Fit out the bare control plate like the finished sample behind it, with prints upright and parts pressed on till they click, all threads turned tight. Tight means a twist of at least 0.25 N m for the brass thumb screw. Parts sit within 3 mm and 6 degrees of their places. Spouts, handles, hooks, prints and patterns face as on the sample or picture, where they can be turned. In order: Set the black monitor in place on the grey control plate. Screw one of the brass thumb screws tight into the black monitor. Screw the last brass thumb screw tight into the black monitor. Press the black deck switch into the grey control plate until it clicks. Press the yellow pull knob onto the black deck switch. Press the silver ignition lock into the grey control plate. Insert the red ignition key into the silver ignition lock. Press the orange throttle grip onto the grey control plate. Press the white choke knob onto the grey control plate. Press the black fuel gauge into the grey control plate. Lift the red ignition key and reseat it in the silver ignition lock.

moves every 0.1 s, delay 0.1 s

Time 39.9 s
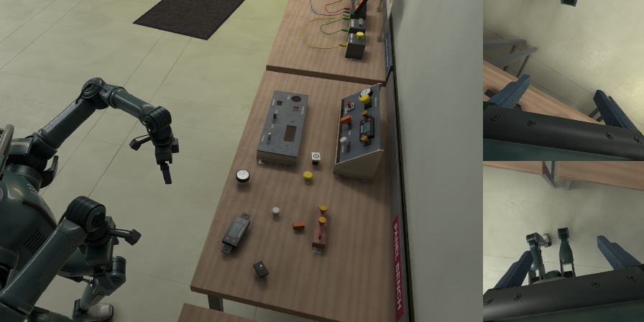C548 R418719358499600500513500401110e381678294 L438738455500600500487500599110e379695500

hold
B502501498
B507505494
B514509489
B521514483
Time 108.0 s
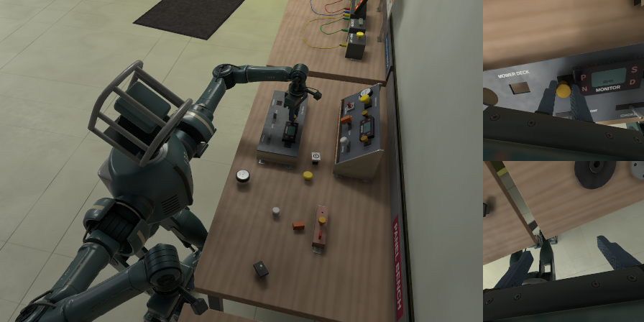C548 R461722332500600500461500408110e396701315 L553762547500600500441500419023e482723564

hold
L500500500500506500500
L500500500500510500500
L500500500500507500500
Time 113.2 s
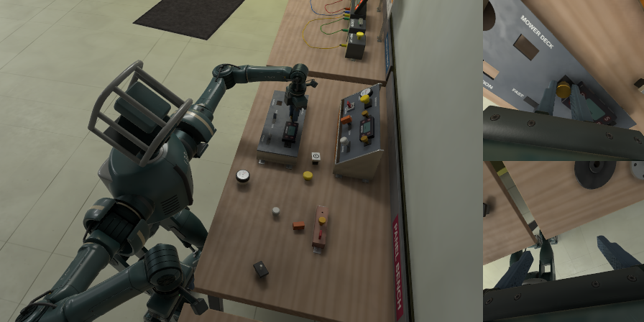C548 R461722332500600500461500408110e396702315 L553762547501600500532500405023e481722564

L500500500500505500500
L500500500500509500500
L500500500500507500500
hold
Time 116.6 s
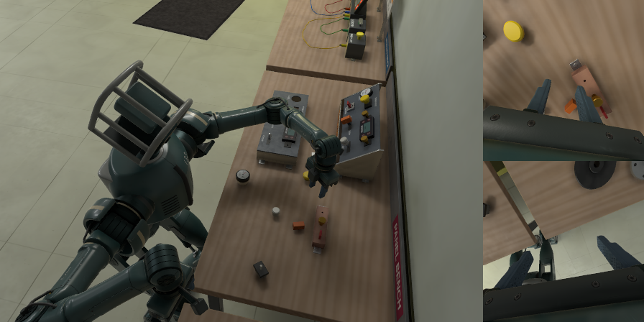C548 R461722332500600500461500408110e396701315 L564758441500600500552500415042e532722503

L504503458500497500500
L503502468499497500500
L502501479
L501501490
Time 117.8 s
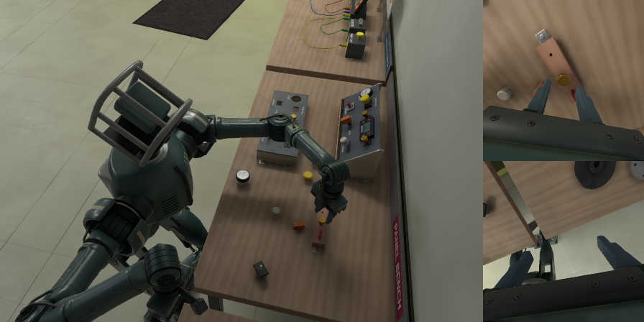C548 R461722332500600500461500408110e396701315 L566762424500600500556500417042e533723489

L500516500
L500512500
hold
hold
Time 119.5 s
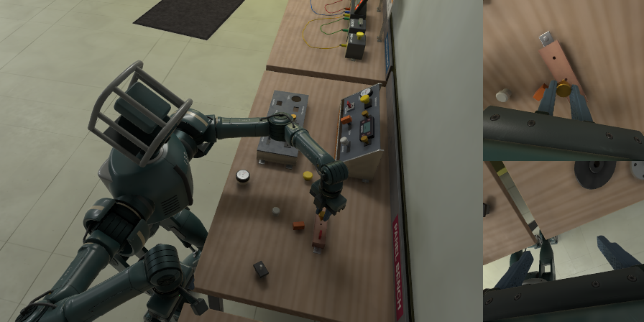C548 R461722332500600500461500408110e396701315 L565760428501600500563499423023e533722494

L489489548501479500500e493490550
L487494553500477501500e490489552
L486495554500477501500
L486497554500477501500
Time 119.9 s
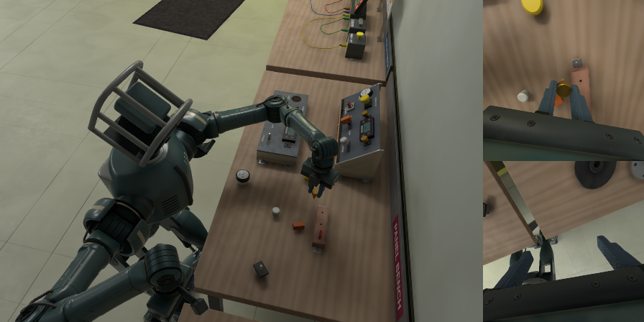C548 R461722332500600500461500408110e396702315 L560756450501600500585499448023e529719516

L487497554501478500500
L487496554501478500500
L486496554500477500500
L486496554500477501500
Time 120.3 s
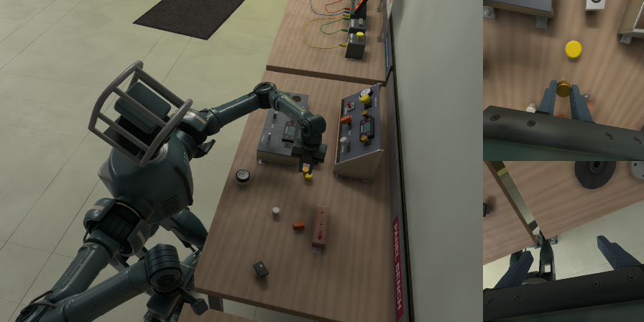C548 R461722332500600500461500408110e396702315 L554755473501600500598499479023e519721536

L487496554500477501500
L487497554501477500500
L487497552501478500500
L488498548500480500500
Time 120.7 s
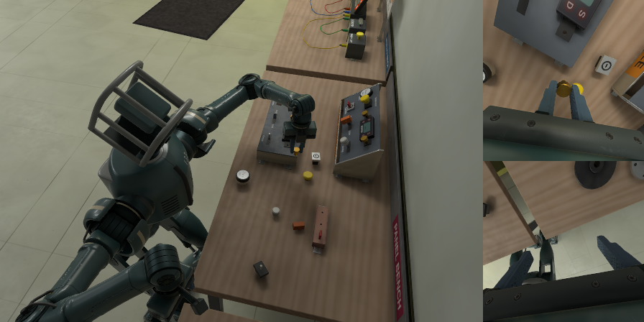C548 R461722332500600500461500408110e396702315 L548753497501600500599499513023e504723552

L490500542500482500500
L492504530501487500500
L495507518501492501500
L498505508
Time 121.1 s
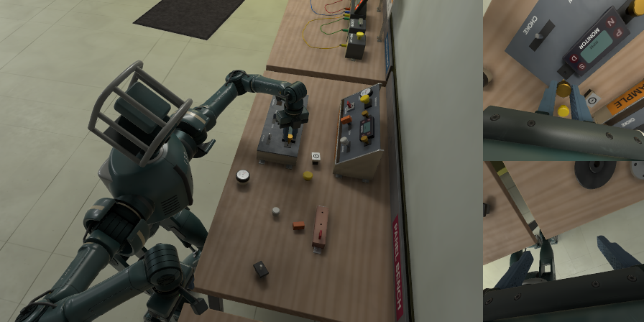C548 R461722332500600500461500408110e396702315 L544755510500600500594500533023e494726559

L500502502500499500500
hold
hold
L500502500e497495502
L500505501
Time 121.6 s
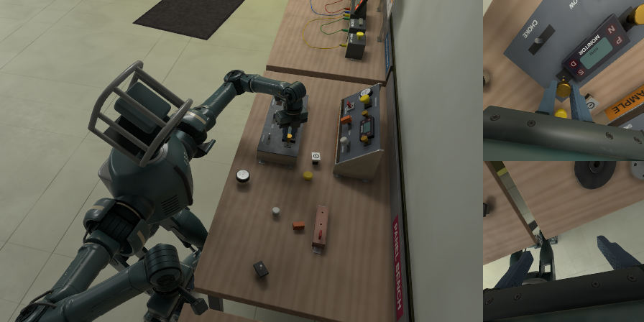C548 R461722332500600500461500408110e396701315 L544756511500600500594500534023e493725559

L500507500
L500508500
L501507500
L500507500
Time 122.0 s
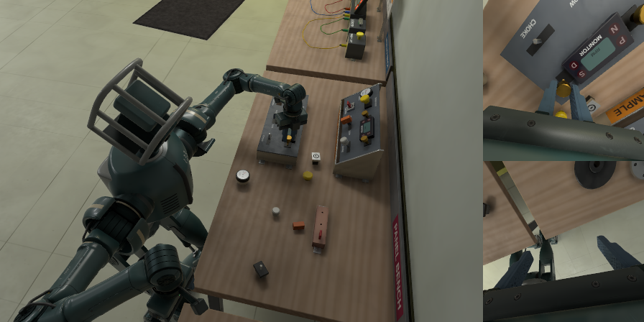C548 R461722332500600500461500408110e396701314 L544759511500600500594500534023e492725560

L500505500
hold
hold
hold
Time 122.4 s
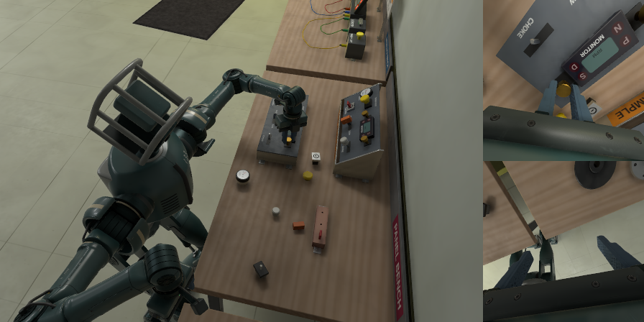C548 R461722332500600500461500408110e396701314 L544760511500600501594500534023e492725560

L500500500
L500501500
L500503500500503500500
L500503500500519500500
L500503499500537500500
L500503499500545500500
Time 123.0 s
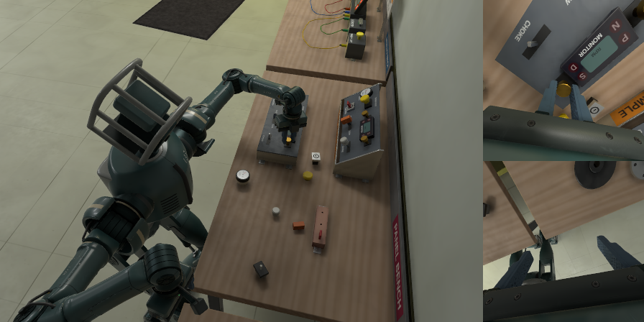C548 R461722332500600500461500408110e396701314 L544761511500600501599500516023e491725560

L500503499500547501500
L501502499500547501500
L501502499500547501500
L501502499500546500500
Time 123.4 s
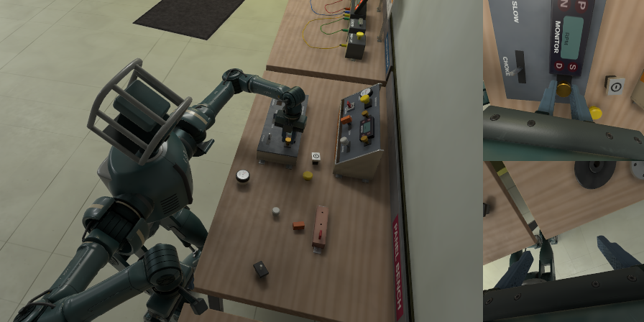C548 R461722332500600500461500408110e396701314 L544761511500600501586500450023e492725560

L501502499499547500500
L501502499499547501500
L501502499500547501500
L501502499500547500500
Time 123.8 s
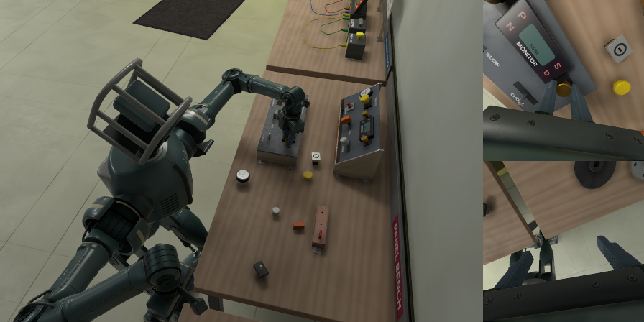C548 R461722332500600500461500408110e396701314 L544761511500600500534500406023e491725560

L501502499500547500500
L501502499500547500500
L501502499500547500500
L501502499500548500500
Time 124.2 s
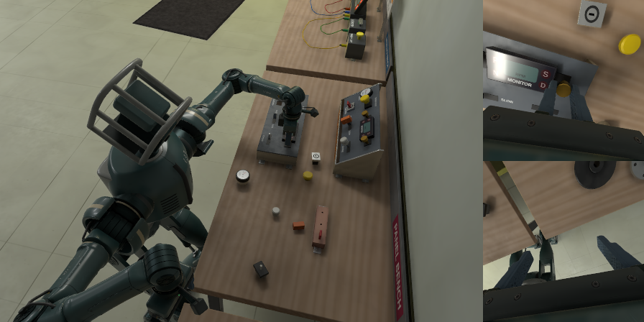C548 R461722332500600500461500408110e396701314 L544761511500600500467500406023e491725560

L501502498500548500500
L501502498500547501500
L501502498500547501500
L501502498500547500500
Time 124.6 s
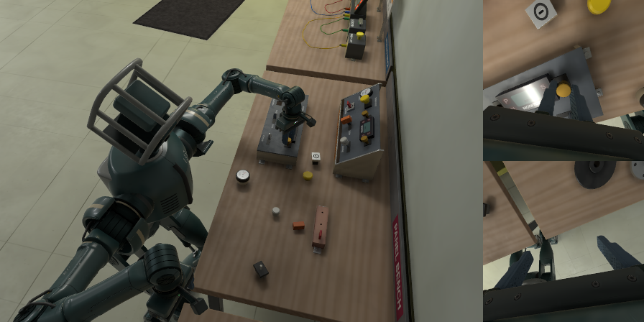C548 R461722332500600500461500408110e396701314 L544761511500600501414500449023e491725560

L501502498499547500500
L501502498499547501500
L501502498500547500500
L500502498500547500500
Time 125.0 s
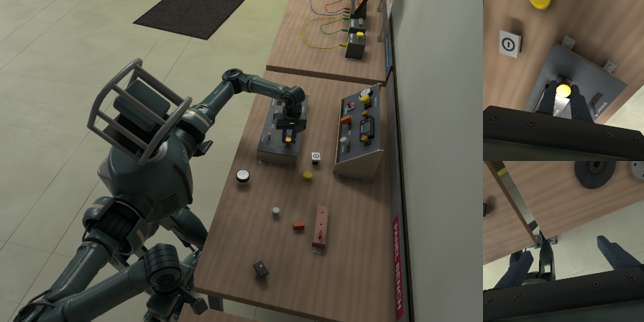C548 R461722332500600500461500408110e396701314 L544761511500600501401500515023e491725560

L500502498499547501500
L500502498500547501500
L500502498500547501500
L500502498500547501500
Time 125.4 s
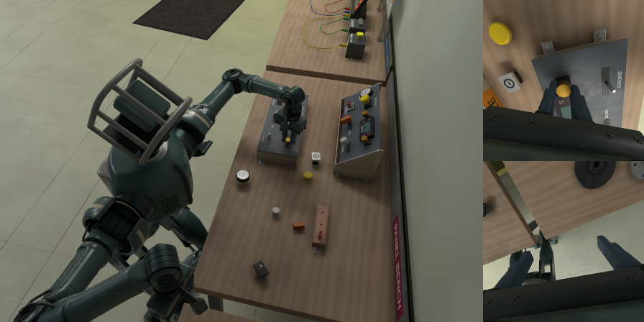C548 R461722332500600500461500408110e396701314 L544761511501600501434500575023e491725560

L500502498500547501500
L500502498500547501500
L500502498500547501500
L500503499500546501500
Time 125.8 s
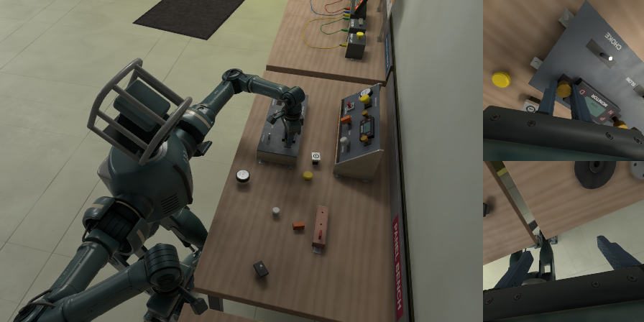C548 R461722332500600500461500408110e396701314 L544761511501600500497500600023e491725560

L500502499500546501500
L500502499500532501500
hold
L500502499500503500500
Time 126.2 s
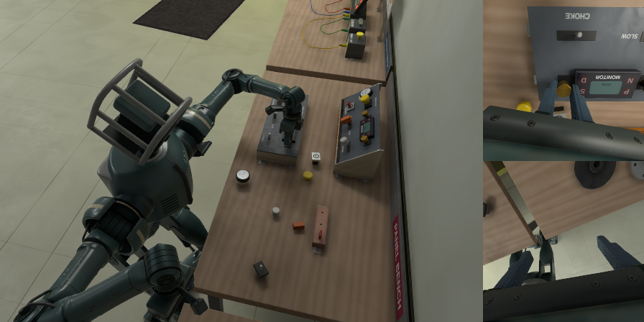C548 R461722332500600500461500408110e396701314 L544761511501600500548500588023e491725560

hold
L500500500500500500510
L500500500500500500509
hold
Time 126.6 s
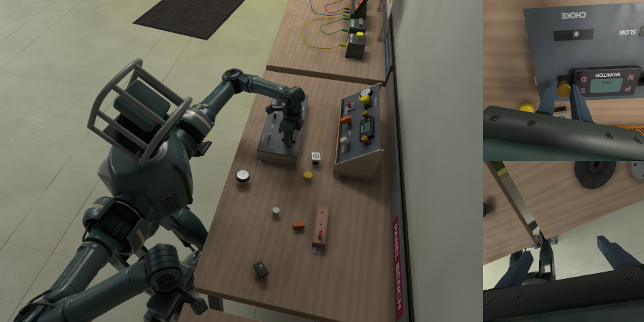C548 R461722332500600500461500408110e396701314 L544761511501600500548500588030e491725560

hold
L500500500500498500500
L500501500500481500500
L500502499500458500500
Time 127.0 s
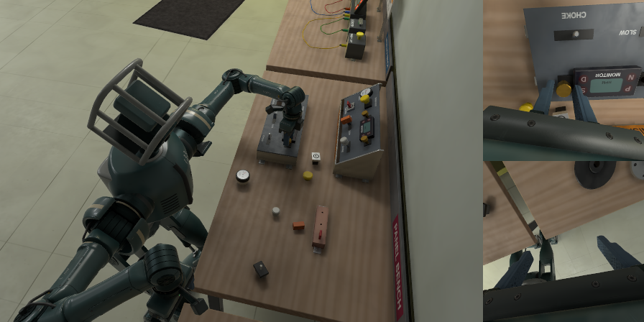C548 R461722332500600500461500408110e396701314 L544761511501600500544500590032e491725560

L500502499500445500500
L500501499500442500500
L500500500500442500500
L500499500500441500500
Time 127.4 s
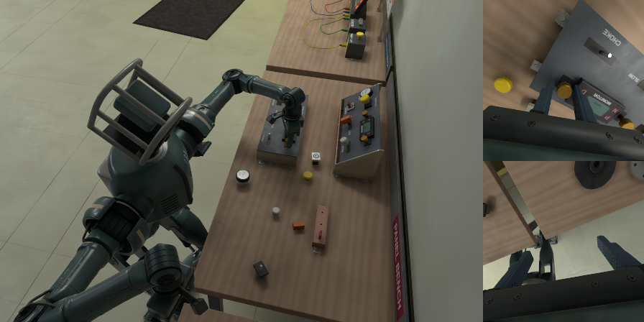C548 R461722332500600500461500408110e396701314 L544762511500600501466500594032e492725560

L500499500500441500500
L500500500500442499500
L500500500500442499500
L500500500500441500500
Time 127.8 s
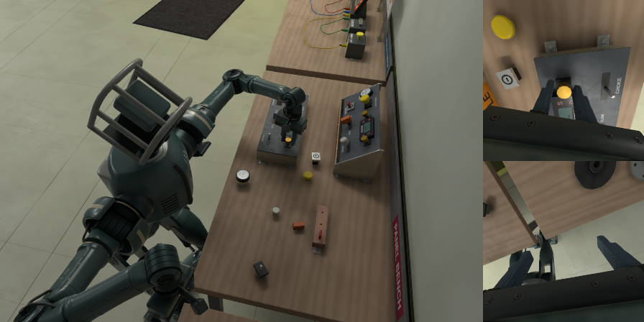C548 R461722332500600500461500408110e396701314 L544761511500600501406500535032e492725560

L500500500500441500500
L500500500500442499500
L500500500500442499500
L500500500500441500500
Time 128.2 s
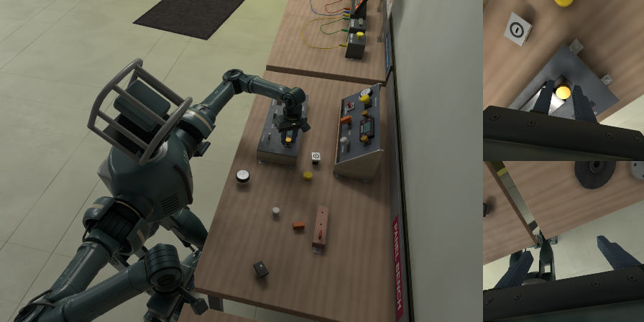C548 R461722332500600500461500408110e396701314 L544761511500600500413501450032e492725560

L500500500500442500500
L500500500500442500500
L500499500500441499500
L500499500500441499500
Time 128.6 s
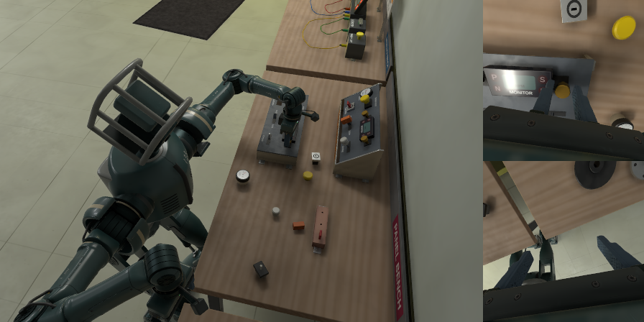C548 R461722332500600500461500408110e396701314 L544761511500600500482500402032e492725560

L500500500500441500500
L500500500500442500500
L500500500500442500500
L500500500500442500500
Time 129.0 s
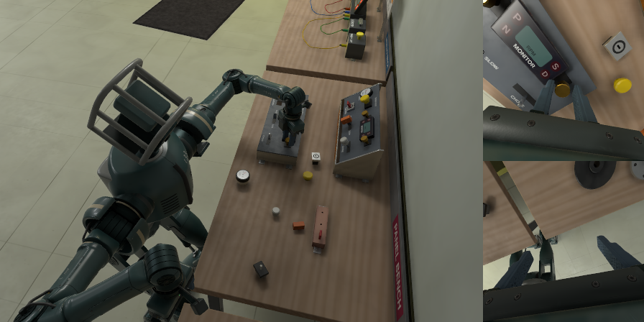C548 R461722332500600500461500408110e396701314 L545761511500600500564500423032e492725560

L500500500500442500500
L500500500500443500500
L500500500500461500500
L500500500500484500500
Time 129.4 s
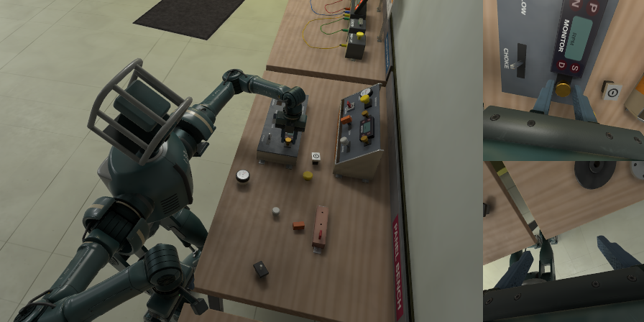C548 R461722332500600500461500408110e396701314 L544761511500600500600500495032e492725560

hold
hold
L500500500500500500468
hold
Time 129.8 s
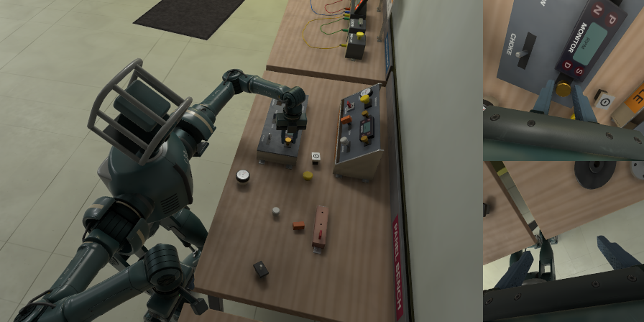C548 R461722332500600500461500408110e396701314 L544761511500600500600500502032e492725560

hold
hold
L500500500500502500500
L500500500500518500500
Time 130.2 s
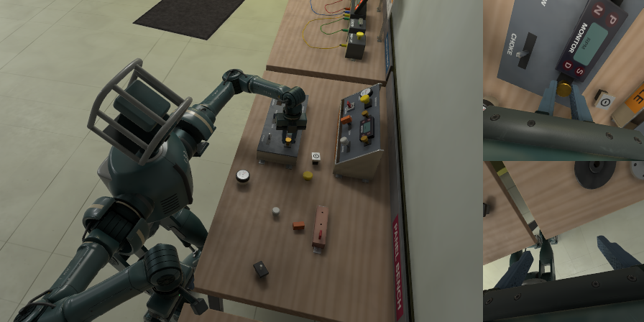C548 R461722332500600500461500408110e396701314 L544761511500600500600500502023e492725560

L500500500500539500500
L501500500500551500500
L501500500500554500500
L501500500500554500500
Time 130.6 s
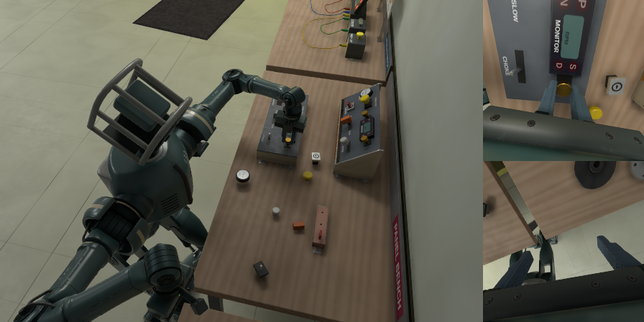C548 R461722332500600500461500408110e396701314 L544761511500600500584500446023e491725560

L501500500500554500500
L501500500500554500500
L502500499500554500500
L502500499500555500500
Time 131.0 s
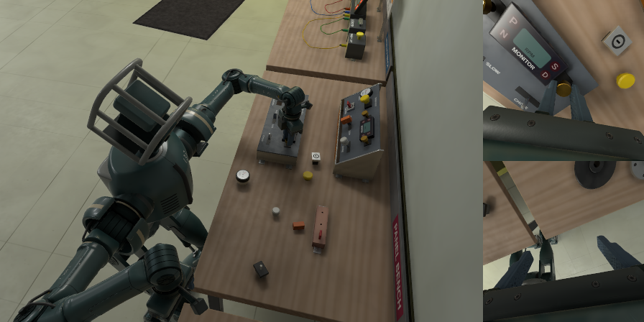C548 R461722332500600500461500408110e396701314 L544761511500600500519500402023e491725560

L502500499500554500500
L502500499500554500500
L502500498500554500500
L502500498500555500500
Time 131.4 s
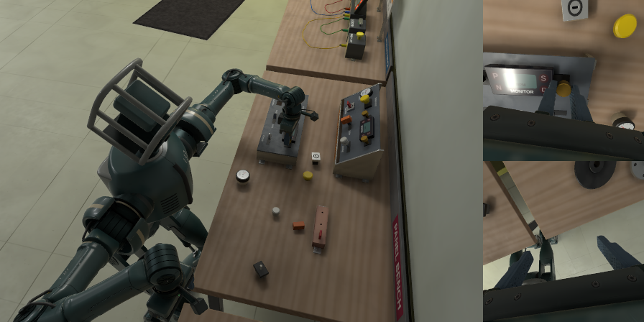C548 R461722332500600500461500408110e396701314 L544761511500600501443501418023e491725560

L502500498499554500500
L501500498499554500500
L501500497499554500500
L501500497499554501500
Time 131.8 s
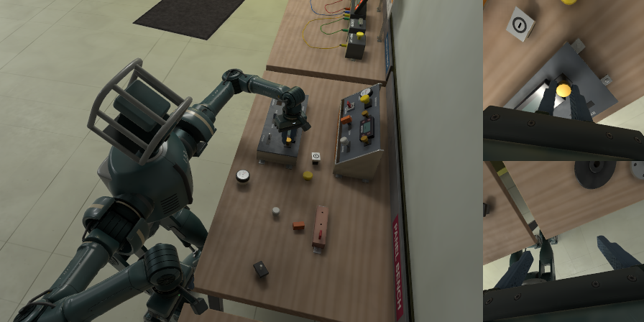C548 R461722332500600500461500408110e396701314 L544761512500600501401501485023e491725560

L501500497499555501500
L500500497499555501500
L500500497499554501500
L500500497500554501500
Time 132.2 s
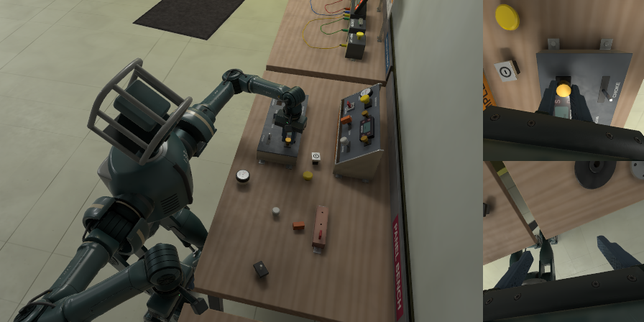C548 R461722332500600500461500408110e396701314 L545761512501600501421500561023e491725560

L500500498500554501500
L499500498500554501500
L499500498500555501500
L499500498500554501500
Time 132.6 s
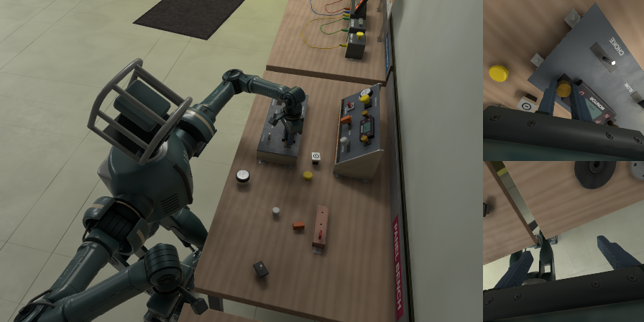C548 R461722332500600500461500408110e396701314 L545761511501600501489499599023e491725560

L499500498500553501500
L499500499500537501500
L499500499500515501500
hold
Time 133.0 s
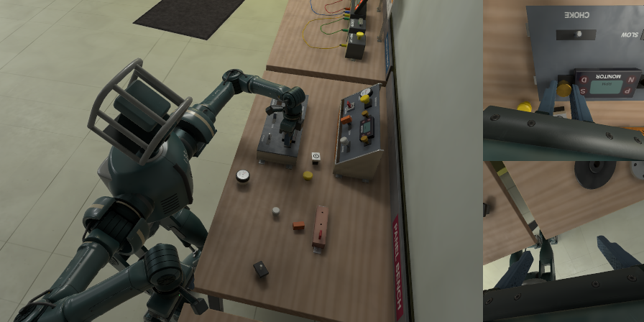C548 R461722332500600500461500408110e396701314 L545761511501600501549499587023e492725560

hold
L499500499500500500510
L499500499500500500509
hold
